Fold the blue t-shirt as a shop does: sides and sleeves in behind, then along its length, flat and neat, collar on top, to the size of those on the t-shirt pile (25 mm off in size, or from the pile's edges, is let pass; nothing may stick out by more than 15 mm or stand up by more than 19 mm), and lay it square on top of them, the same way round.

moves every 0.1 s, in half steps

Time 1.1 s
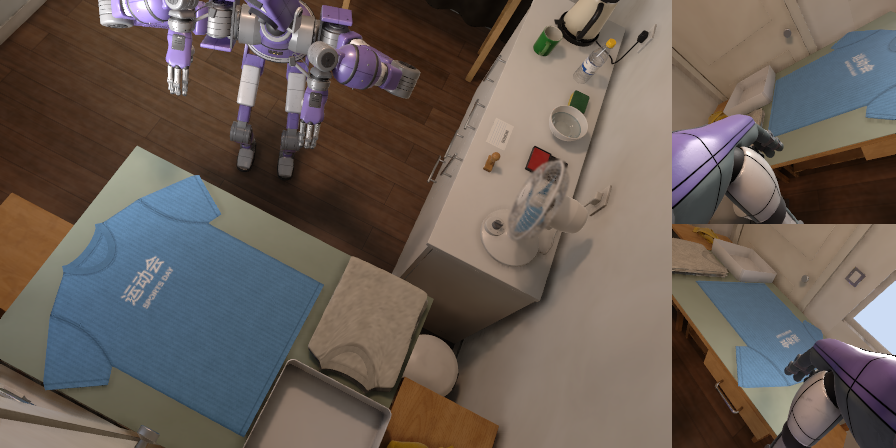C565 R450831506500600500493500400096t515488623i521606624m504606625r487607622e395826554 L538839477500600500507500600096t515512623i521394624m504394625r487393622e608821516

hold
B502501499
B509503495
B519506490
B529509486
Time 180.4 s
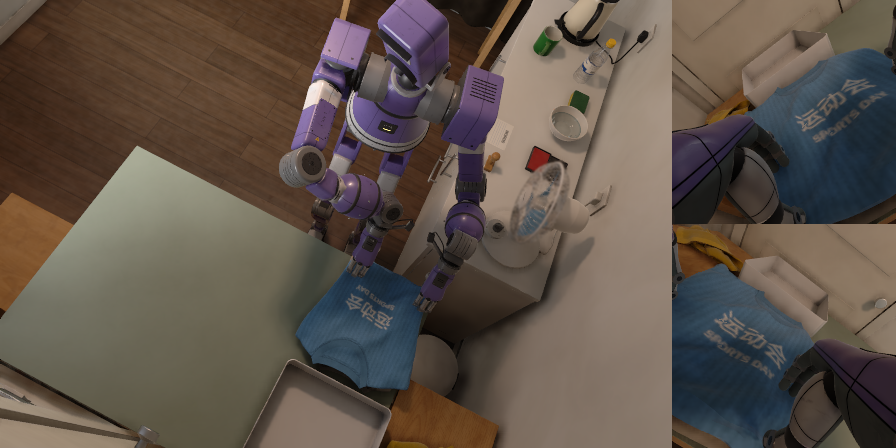C565 R589881387499600499457499410049t515515624i521579625m504579625r488580621e533799421 L633881366499600498543502590050t515486624i521421625m504420625r487420622e673860450

R500534500 L500534500
R500534500 L500532500
R500530500 L500530500
R500526500 L500526500
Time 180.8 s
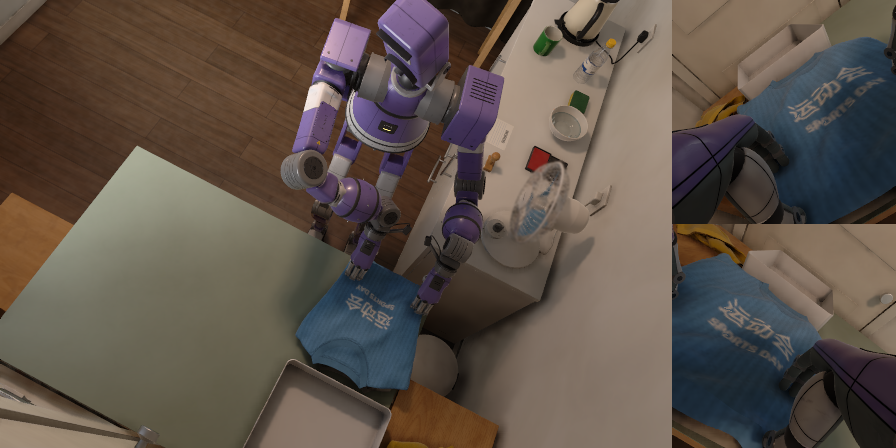C565 R589888387500600499457499410050t515515624i521579625m504580625r488580621e534803421 L633888366499600498543502590050t515486624i521421625m504420625r487420622e673861453

R500520500 L500520500
L500512500
hold
R500502500
hold
Rt499500501m499500501
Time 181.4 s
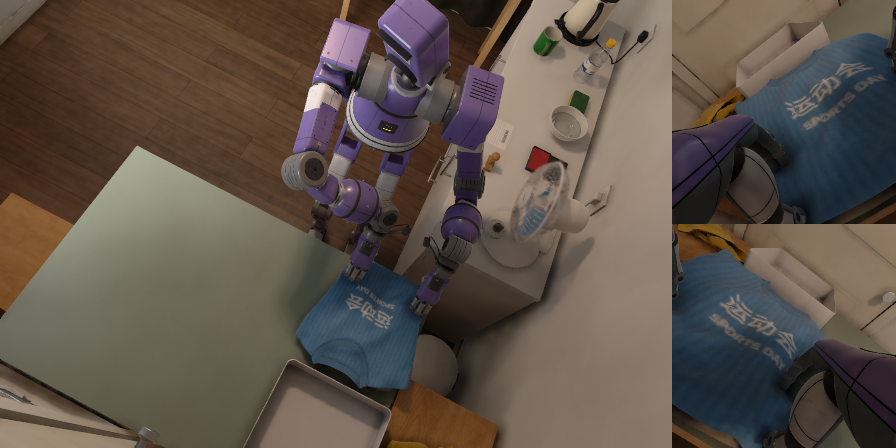C565 R589889387500600498457498410050t515514624i521579625m504579625r488580621e535805421 L633890366499600498543502590050t515486624i521421625m504420625r487420622e672862454

hold
Ri500501501
hold
Lm500500501
hold
Rt500499500 Li501499501
Rm501500500
hold
Rt500499499i501501499
Lm500500499
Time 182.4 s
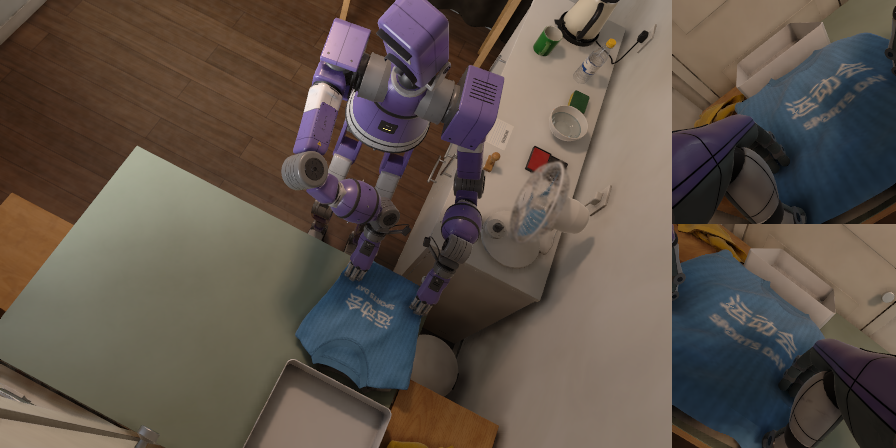C565 R589889387500600498457498410050t515514624i521579625m504579626r488580621e535805421 L633889366499600498543502590050t515486624i521421626m504421626r487420622e672862454

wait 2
Li500499499
hold
R500504500 L500504500m500500501
R500506500t500501501i500500501m499500500 L500506500i499500500
R500508500 L500508500
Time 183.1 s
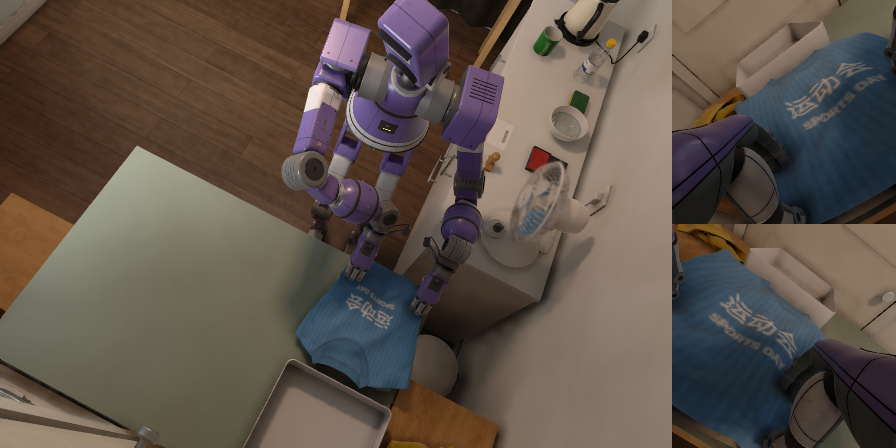C565 R589890387499600498457498410050t515514624i521579625m504579625r488580621e535805421 L633890366499600498543503590050t515486624i521421625m504421625r487420622e672862454

R500508500i499500501 L500510500
R498510499m500501500 L500510500
hold
R498508499i500501500
Rt500500499 Li500499501
Lt500499500
hold
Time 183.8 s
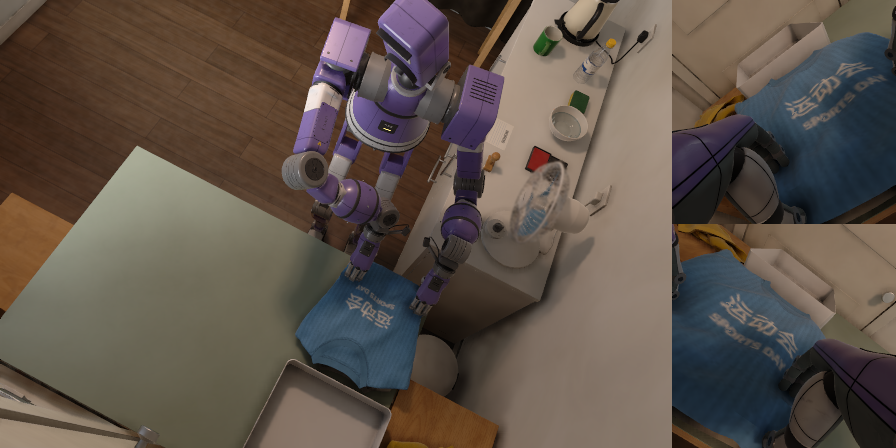C565 R589890387500600498457498410050t515514624i521579626m504579625r488580621e535805421 L633890366499600497543503590050t515486624i521422626m504421625r487420622e672862454

Ri500502500 Li500498500m500499501
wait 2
Rt500505501i500495500m500496501r500495500 Lt500495500i500505500m500505500r500505500
hold
Ri500495500m500496500r500495500 Lt500495500i500505500r500505500
Rt500505500i500495500m500495500r500495500 Lt500496500i500505500m500505500r500506500
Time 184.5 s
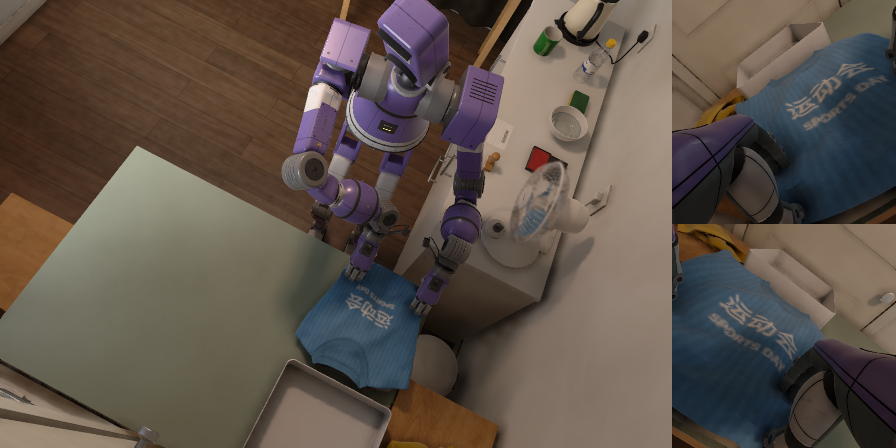C565 R589890387499600498457498410046t515515625i521576626m504577625r488576622e535805421 L633890365499600497543503590043t515482625i521424626m504424625r487425622e672862454

Rt500506500i500494500m500495500r500495500 Lt500496500i500506500m500505500r500506500
Rr500495500 Lt500496500r500506500
Ri500493500m500495500r500495500 Lt500495500i500507500m500505500r500506500
Rt500507500i500493500m500494500r500495500 Lt500495500i500502500m500505500r500506500
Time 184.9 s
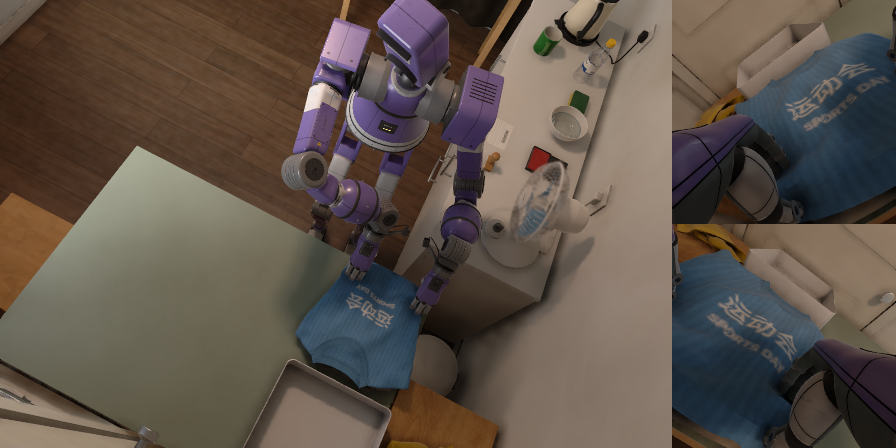C565 R589890387499600498457498410042t515517625i521574626m504574626r488570622e535805421 L633890365499600497543504590038t515479625i521426626m504426625r487432622e672862454

Rt500508499i500492499r500495500 Lt500494500m500505500r500506500
Rt500508499i500497499m500494499r500495500 Lt500494500i500501499m500505500r500506500
Rt500508499m500494499r500495500 Lt500494499m500501499r500506500
Rm500494500r500495500 Lt500493499r500506500
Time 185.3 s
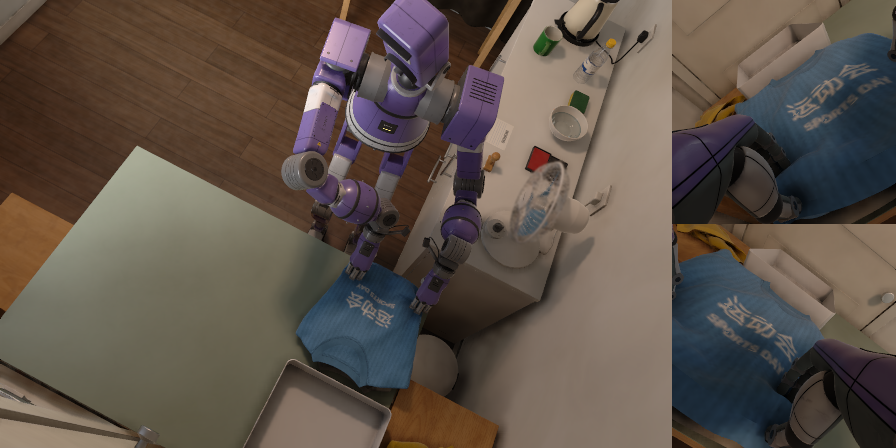C565 R589890387499600498457498410035t515521625i521572626m504570625r488564622e535805421 L633890365499600497543503590033t515475625i521425626m504428626r487439622e672862454

Rt500507500r500495500 Li500501500r500506499
Rt500501500i500499500m500495500r500495500 Li500501500m500500501r500507499
Rt501508498i500496499m500497499r500502500 Lt500496500m500499501r500507499
Rt502522494i500487497m500493497r500503500 Li500501500r501506500
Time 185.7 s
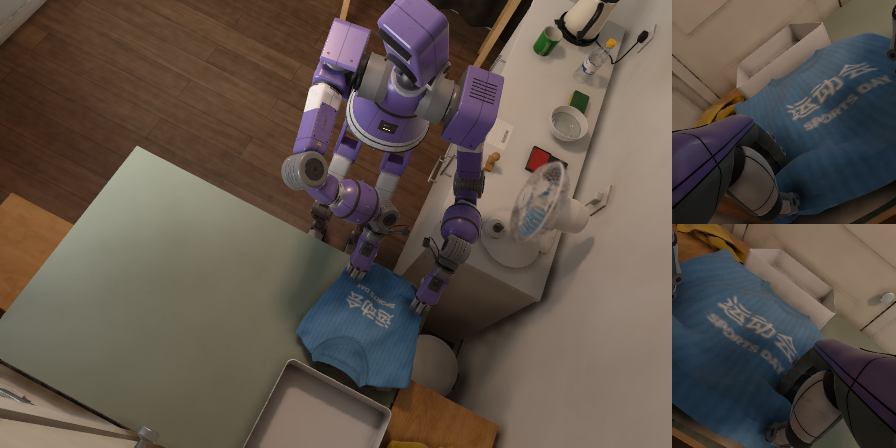C565 R589890387499600498457498410032t515522625i521572625m504567626r488560622e535805421 L633890365499600497543503590030t516470624i521424625m504427625r487445622e672862454

Rt504534488i499481495m501490496 Lt499496500r501506500
Rt504534486i499480494m501489496r500501500 Lt499495500r501507499
Rt503523490i499485495r500499500 Lt499495500r500506499
Ri500486495m500491497r500498500 Lt500494499
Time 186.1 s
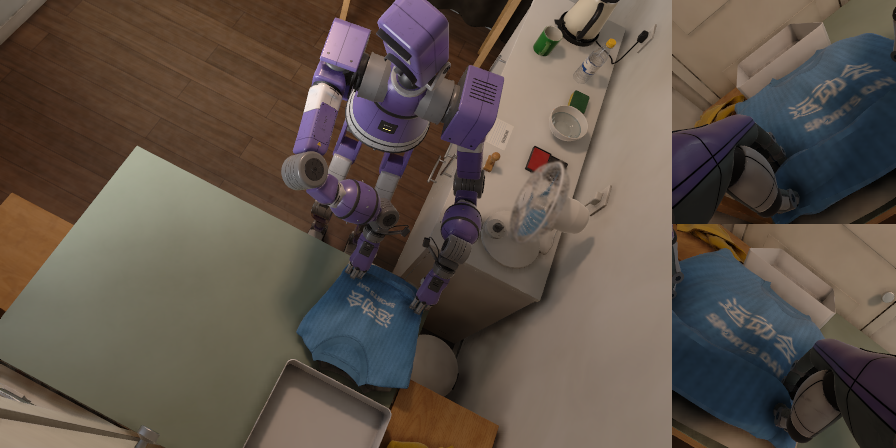C565 R589890387499600498457498410005t516543619i520563623m505563624r488563622e535805421 L633890365499600497543503590027t515468625i521424626m504426625r487451622e672862454

Rt502518492i500485495r500497500 Lt500493499
Rt502519491i500484495m500490497r500497500 Li500501500
Rm500489497r500497500
Rt502520491i500483495r500497499 Lt499495500
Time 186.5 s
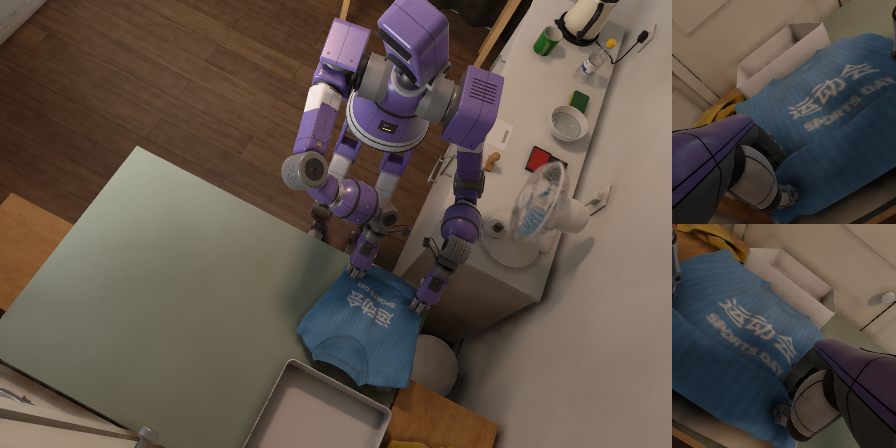C565 R589890387499600498457498410004t516543620i521562624m504562625r487561622e535805421 L633890365499600497543503590023t516463625i521424626m504426625r487452622e672862454

Rt502521490m500488496r500496499 Lt499495500
Ri499482494 Lt499494499
Rt502523489m501488496r500496500 Lt499491499
Ri499482493 Li500501500
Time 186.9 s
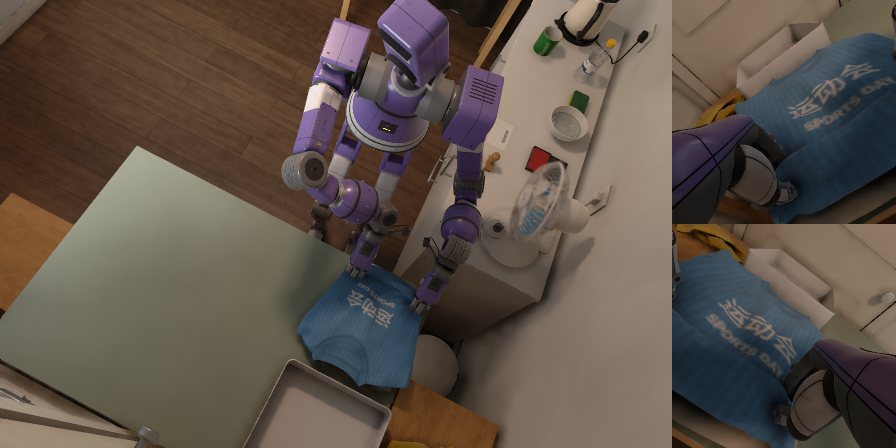C565 R589890387499600498457497410003t516542621i520561625m503561625r487559622e535805421 L633890365499600497543503590021t516461625i521424626m504426625r487452622e672862454

Rm501488495 Lt499495499r500496500
Rt503524488i499481493m501487495r500496499 Lt501486494i500508499m500504499r500479499
Lt502474487i500516497m500509498
Lt504467481i500522495m501512497
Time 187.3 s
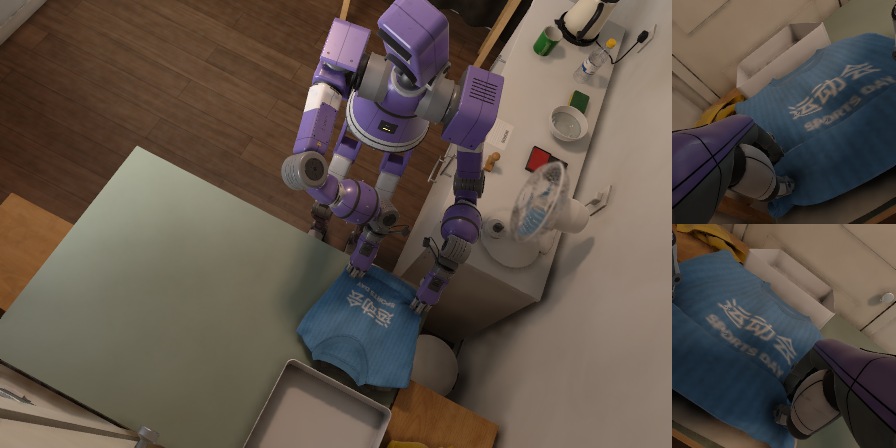C565 R589890387499600498457497410003t516542621i520561625m504560626r487557622e535805421 L633890365499600497543503590008t516450622i521426625m504428625r487437621e672862454

Rt503525487i500481492 Lt503475485
hold
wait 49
R501506504 L501506502
R501502502 L501502502
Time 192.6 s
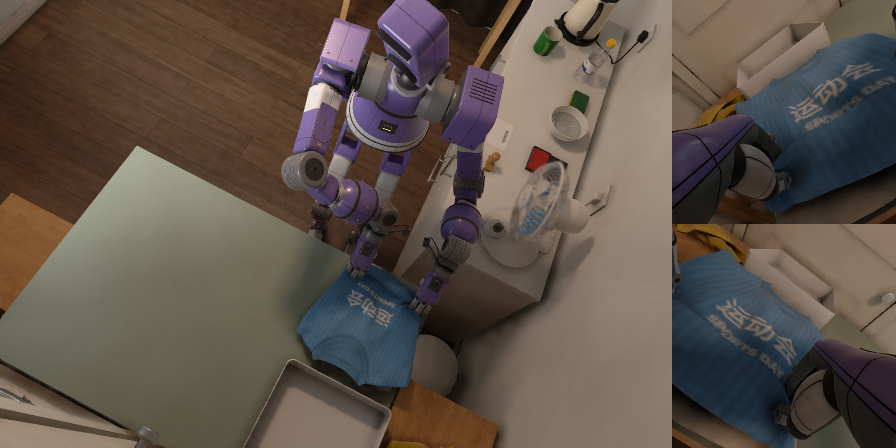C565 R589890387499600498457498410003t516542622i519561625m504560626r487557622e535805421 L633890365499600497543503590004t517447621i521428625m504429625r487431621e672862454

R501498502 L499500502
R501496502m500487494 L499496502
R500494500i501481492r501497499 L500494500i499518495
R500494500 L500494500r501501500
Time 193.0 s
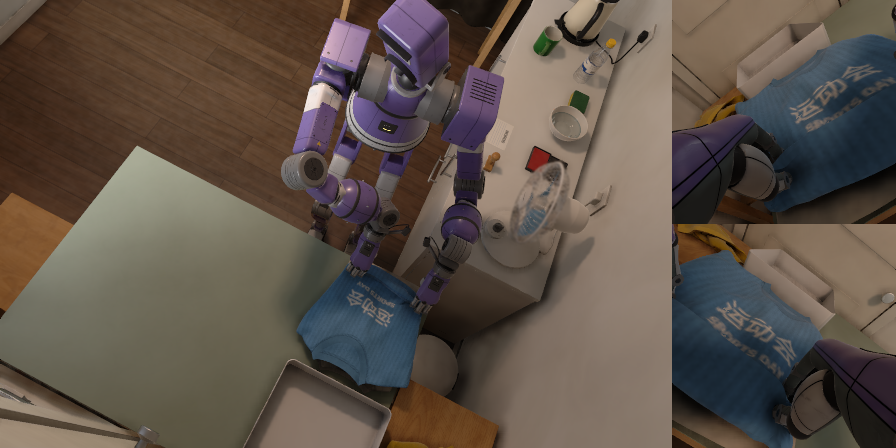C565 R589889387499600498457498410003t516542622i519561625m503559626r487556622e535804421 L633889365499600498543502590003t517447621i521428625m504429625r487431621e672862453

R498494499t503526487 L500492500
R498490499 L501490498500500500500
R497480495498500501500 L497480495498500501500
R496468491493500502500i500480492 L496470491495500503500
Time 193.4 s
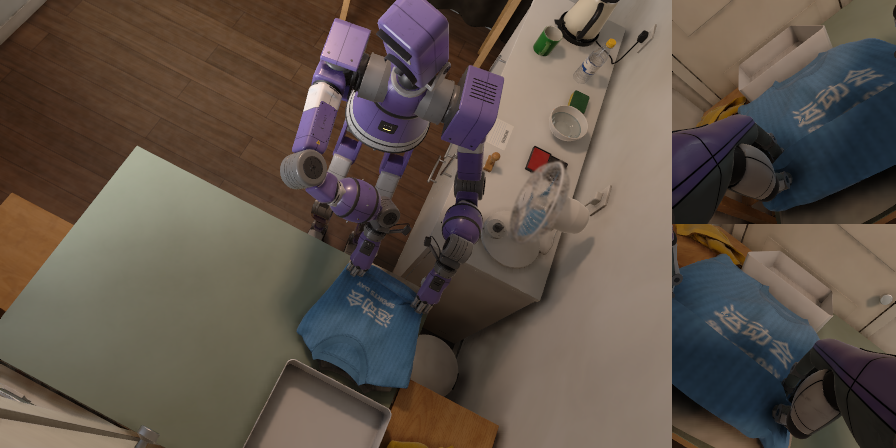C565 R588886386499600498457498410002t516542622i520561625m503559626r488555622e534802421 L633886365499600497543503590003t516447621i521429625m505429625r488432621e673861452

R495462488493500504500 L495462488493500504500
R495462488493500504500 L495462488493500504500
R495462488493500504500m502487495 L495462488491500504500
R495462488493500504500 L495462488491500502500e492500490
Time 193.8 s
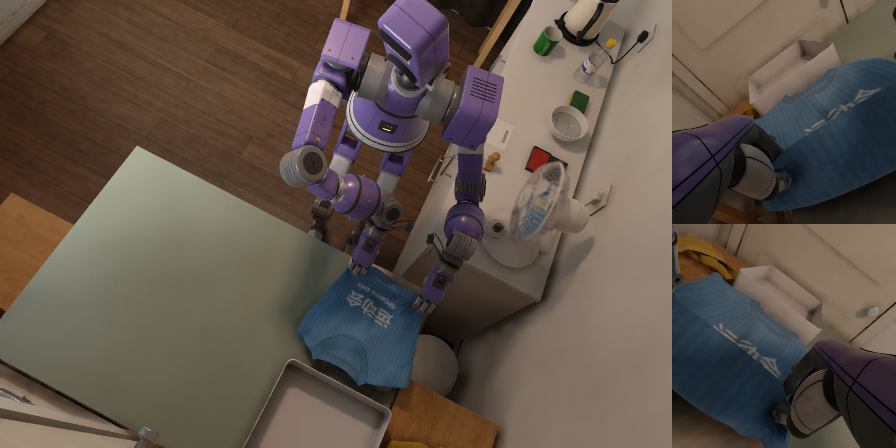C565 R587878384496600492458491410002t516542622i520561625m503559626r488555622e533797420 L632878362496600491543510590003t516447621i521429625m505429625r488432621e673861450

R495462488493500504500r500498500 L495462488493500502500
R495464488493500504500i500479492m501487494 L494462490493500504500
R495464488491500504500t503527486 L495462488493500504500
R495464488493500502500r500498499 L495466488493500504500
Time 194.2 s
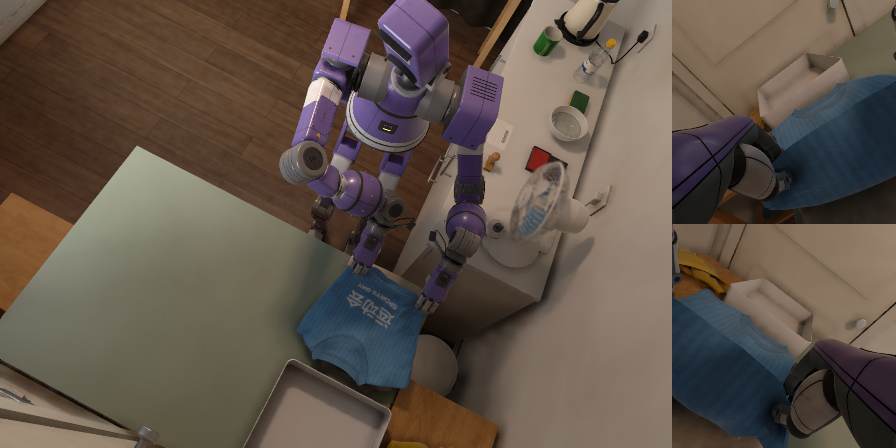C565 R586870381493599486458485411002t517542622i520561626m505558627r487554622e533792420 L630870360493599486542515589003t516447621i521429625m505429625r488432621e671860447

R498476493496500501500m500486493 L496478493
Ri500479491
Rr500498500
hold
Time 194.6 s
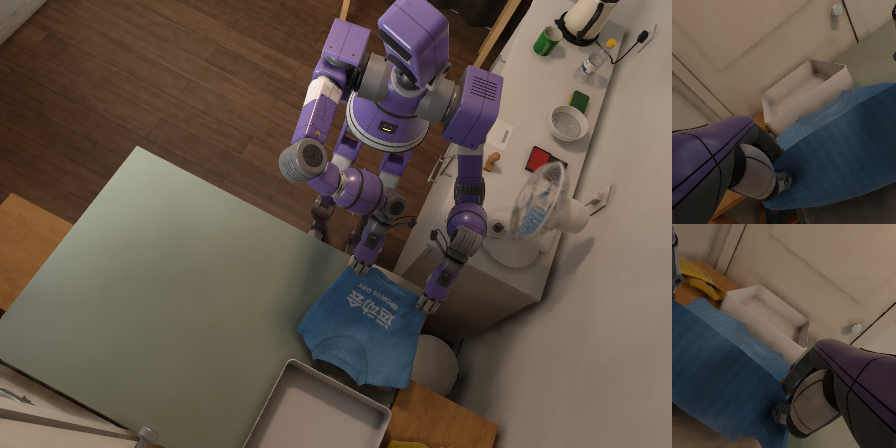C565 R585867380493599484458483411002t517542622i522561626m504558626r487553622e532790420 L630867359492598484542518589003t516447621i521429625m505429625r488432621e671860446

Rt502528486
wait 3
Rt502528485
Ri498478491
hold
R499496498 L501494498
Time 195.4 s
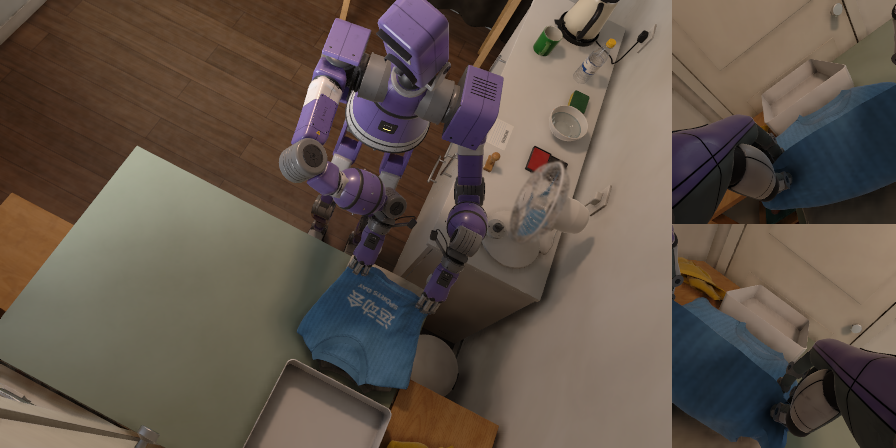C565 R585867380493599484458483411002t518542623i525560626m503558626r487553622e532790420 L630867359492598484542518589003t516447621i521429625m505429625r488432621e671860446

R494476490495500503500t501529485r500498499 L494474490496500501500
R490454483491500504500m501486494 L490454483491500504500
R487444480491500504500 L487444480490500506500
R487444480491500504500t501530484m501485493 L489442480491500504500
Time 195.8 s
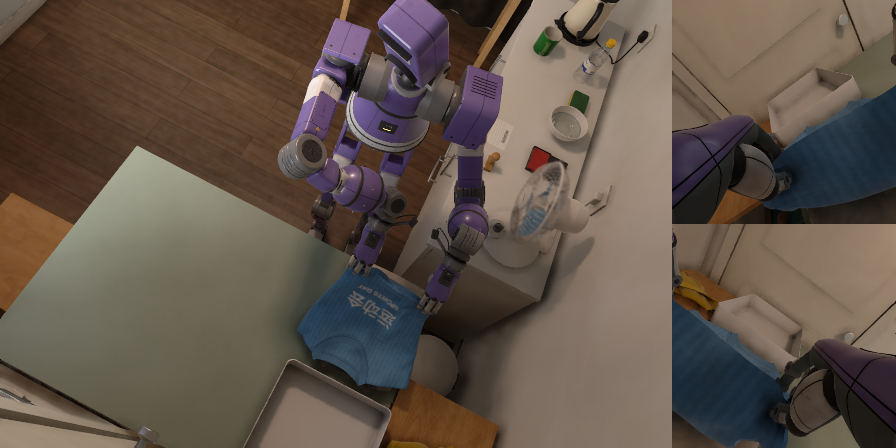C565 R583859377491597480458478412002t519541623i527558625m503558627r487552622e531785421 L628859355490597480542523588003t516447621i521428625m505429625r488432621e670859442

R489444480490500506500r501498500 L487442478491500504500
R487444478490500506500 L487444478490500506500
R487442478491500504500 L487444478490500506500
R487442478491500504500r500498499 L487442480491500504500
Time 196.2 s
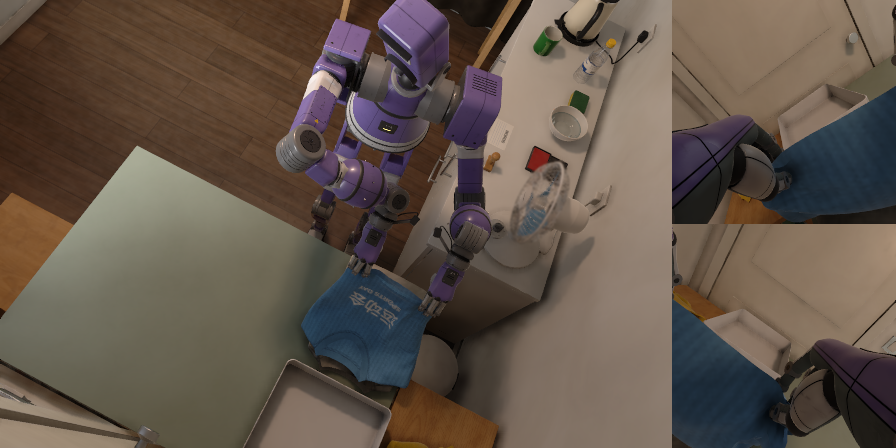C565 R581847372488595473459470414001t519541623i527558625m503557627r488552623e529778422 L625847351487595473541530586003t516446621i521428625m505429625r488432621e668856434

R487442480490500506500 L489442480491500504500
R487444480490500506500 L489444480490500506500e481486468
R486442482490500506500t501531484 L486442482488500505500
R485442486491500504500 L485442486488500505500m500509497
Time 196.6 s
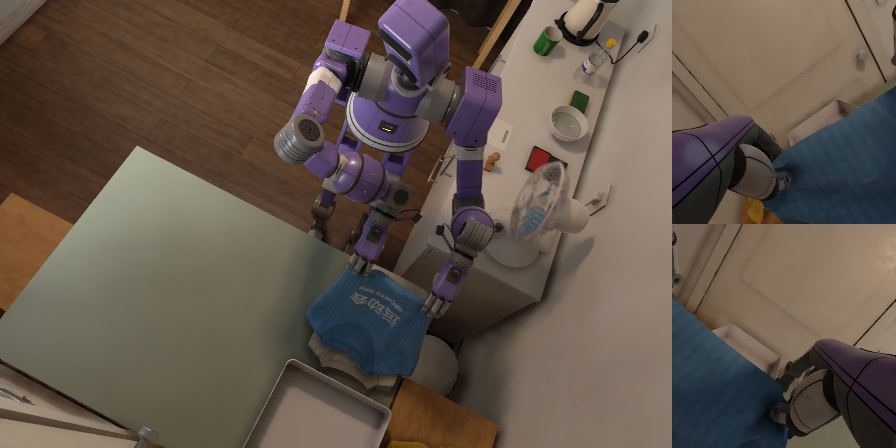C565 R578836368485593467460464416001t519541623i527558625m503557627r487551622e528771424 L623836347484593467540536584003t516446620i521428625m505429625r488432621e665853427

R485442488491500504500 L482440489490500506500
R484440490488500505500 L482440489490500506500
R482442489488500505500 L485442488489500503500
R483442487490500506500 L485442488488500505500
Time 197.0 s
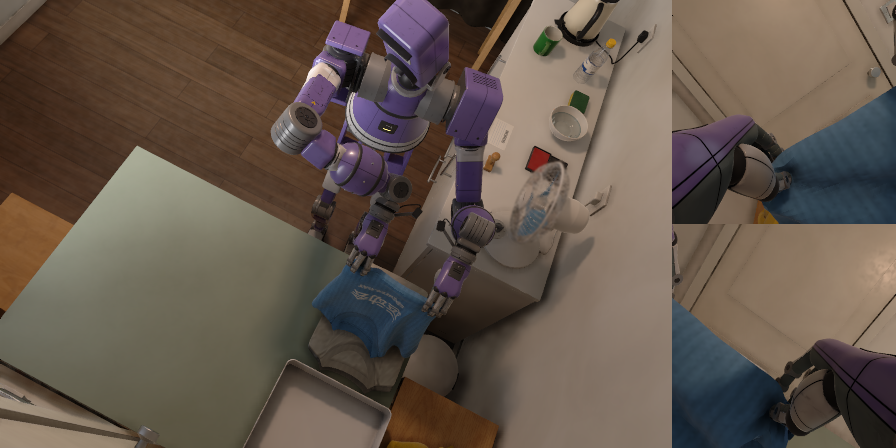C565 R574822365481589460462455419001t519541623i527558625m502557627r487551622e525764427 L619822344481589459538545581002t516446620i521428625m504429625r488432621e662849420

R485442486491500504500 L485442488490500506500
R485440488488500505500 L485440488490500506500
R483440487488500505500 L485440488490500506500
R485442488490500506500 L485442488490500506500
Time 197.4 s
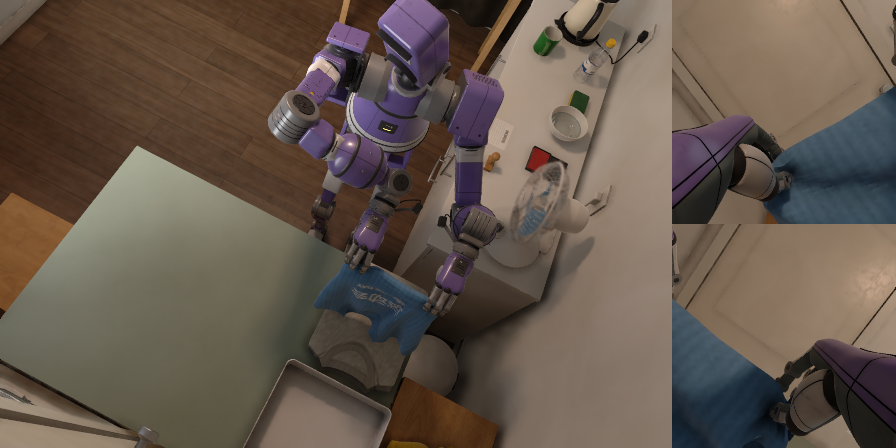C565 R571810362478586453464448423001t519541623i527558625m502557627r487551622e523758430 L616810341478586453536552577002t516446620i521428625m504429625r488432621e659844414

R485442488491500504500 L485442488489500503500
R486448490491500504500 L485448488491500504500
R491466494 L489468493493500502500
R497488497498500501500 L496488499
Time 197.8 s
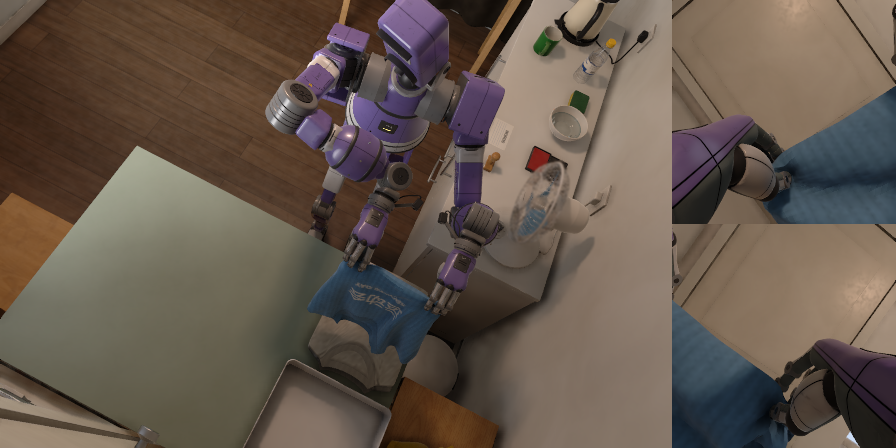C565 R568799360476582448465443426001t519541623i527558625m502557627r487551622e522754433 L613799338476582448535557574002t516446620i521428625m504429625r488432621e656839409

hold
hold
hold
hold
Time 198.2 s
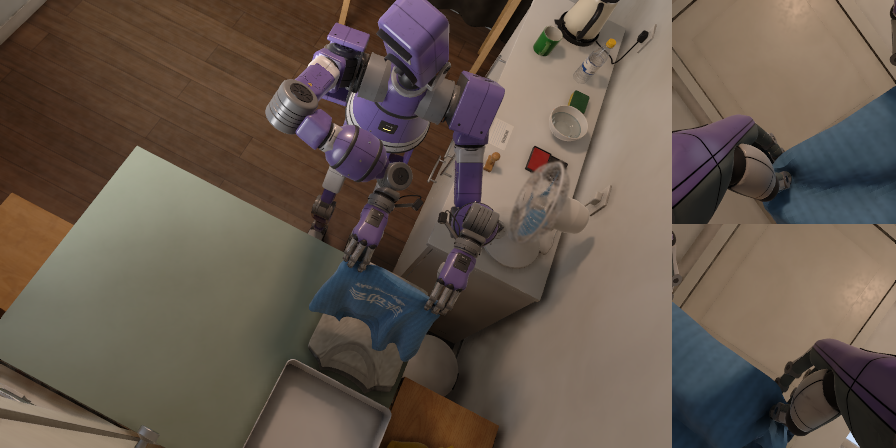C565 R568799359476582448465443426001t519541623i527558625m502557627r487551622e522754433 L613799338476582448535558574002t516446620i521428625m504429625r488432621e656839409

hold
hold
hold
hold
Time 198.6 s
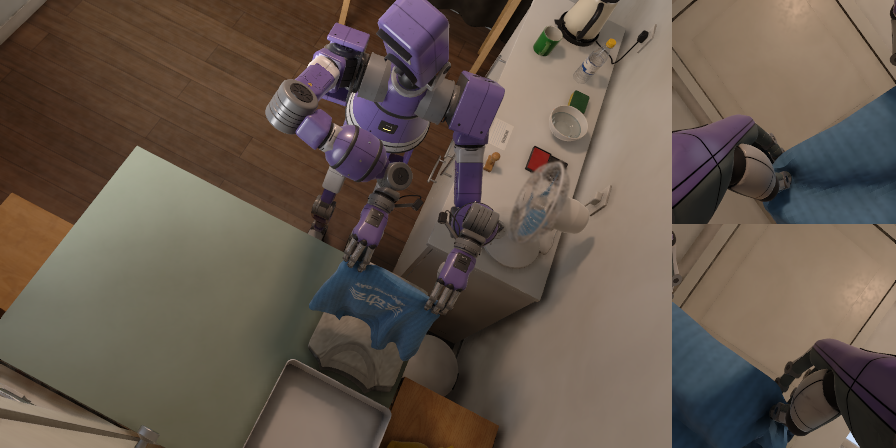C565 R568799359476582448465443426001t519541623i527558625m502557627r487551622e522754433 L613799338476582448535558574002t516446620i521428625m504429625r488432621e656839409

hold
hold
hold
hold
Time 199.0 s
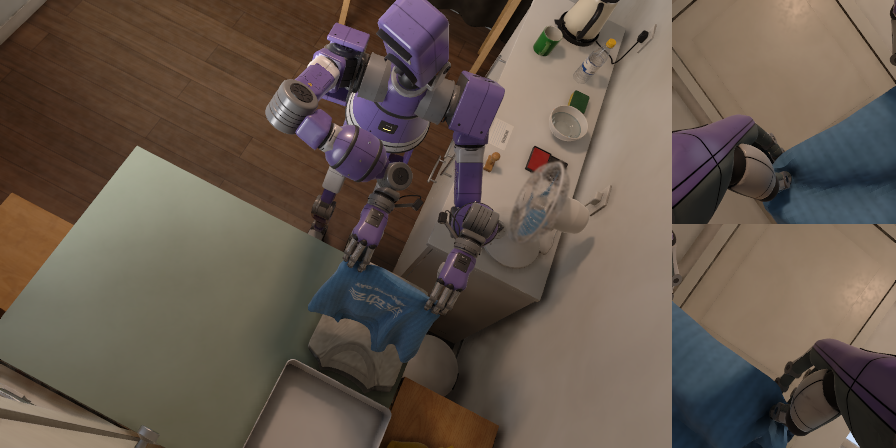C565 R568799359476582448465443426001t519541623i527558625m502557627r487551622e522754433 L613799338476582448535558574002t516446620i521428625m504429625r488432621e656839409

hold
hold
hold
hold
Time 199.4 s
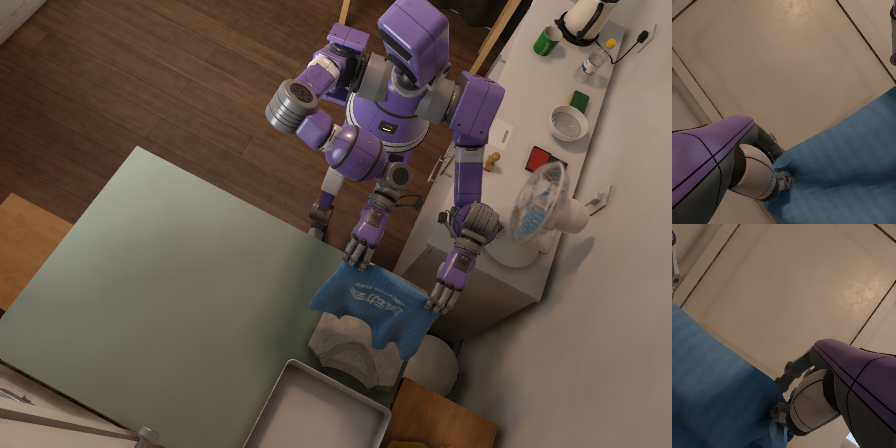C565 R568799359476582448465443426001t519541623i527558625m502557627r487551622e522754433 L613799338476582448535558574002t516446620i521428625m504429625r488432621e656839409

hold
hold
hold
B500499500
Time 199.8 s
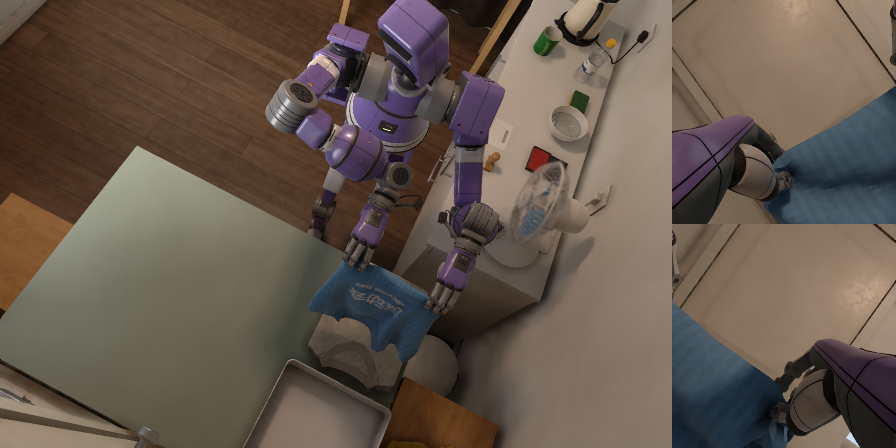C565 R568799359476582448465443426001t519541623i527558625m502557627r487551622e522754433 L613799338476582448535558574002t516446620i521428625m504429625r488432621e656839409

B500495501
B499489503
B499482505
B499477506
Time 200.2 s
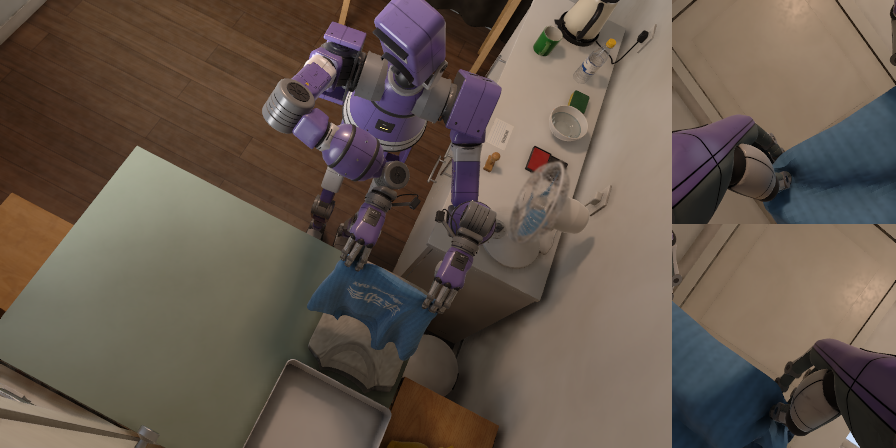C565 R566799360476582448466443425001t519541623i527558625m502557627r487551622e518754434 L610800340476582448535558574002t516446620i521428625m504429625r488432621e653839411

B499473507
B498470508
B498466509
B498464510
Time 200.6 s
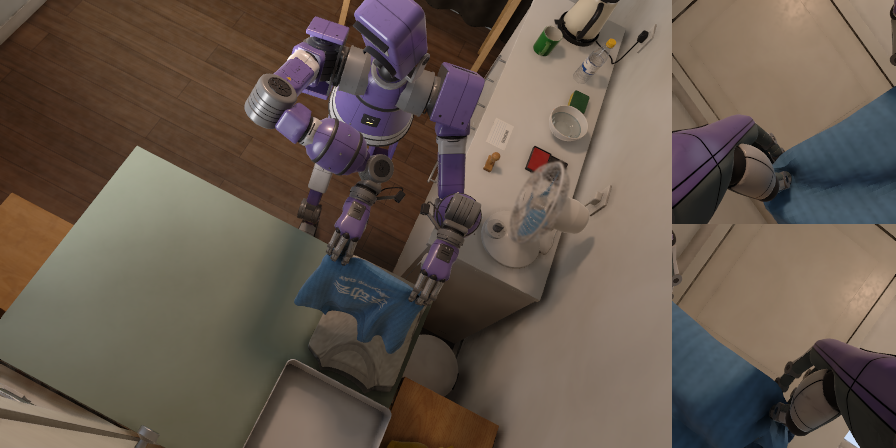C565 R557799364477582448467443425001t519541623i527558625m502557627r487551622e508754436 L602800344477582447533558575002t516446620i521428625m504429625r488432621e643839416

B498463510
B498463510
L502500499 B498462509
B498465509
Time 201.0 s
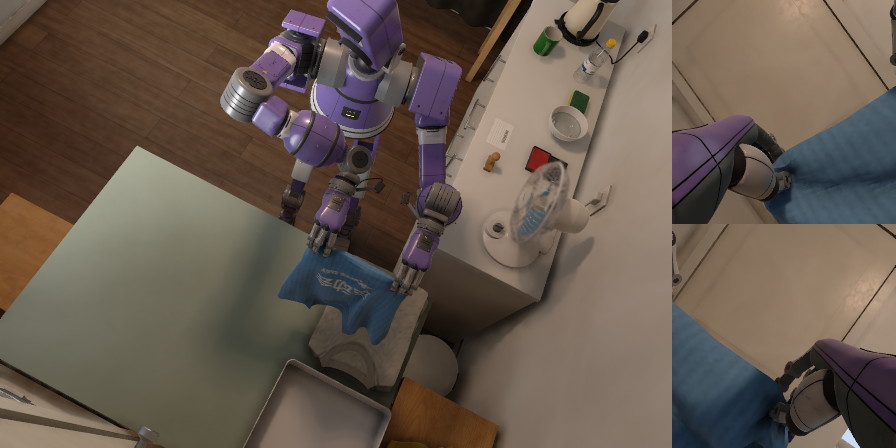C565 R545799368479582447470443424001t519541623i527558625m502557627r487551622e494754439 L591800349479582446531558576002t516446620i521428625m504429625r488432621e630839422

B498467509
B498470508
B499474507
B499479505
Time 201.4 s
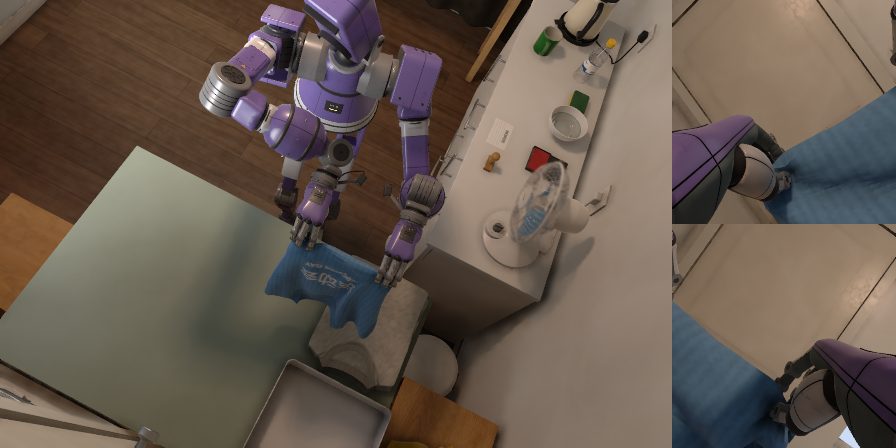C565 R535799371480582446471443423001t519541623i527558625m502557627r487551622e484754440 L582799353480582446529558576002t516446620i521428625m504429625r488432621e620839427

B499484504
B499489503
hold
B500497502
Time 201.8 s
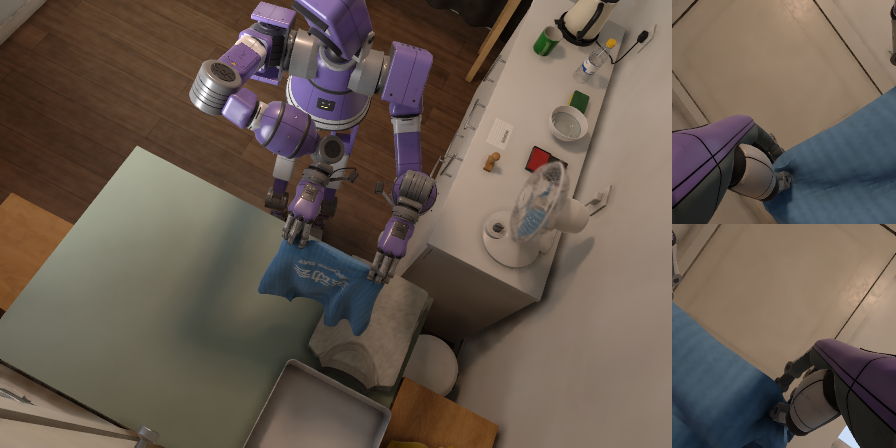C565 R532799372481582446472443423001t519541623i527558625m502557627r487551622e479754441 L578799355481582446528558577002t516446620i521428625m504429625r488432621e616839429

B499494506
B498489512
B497483517
B496478522
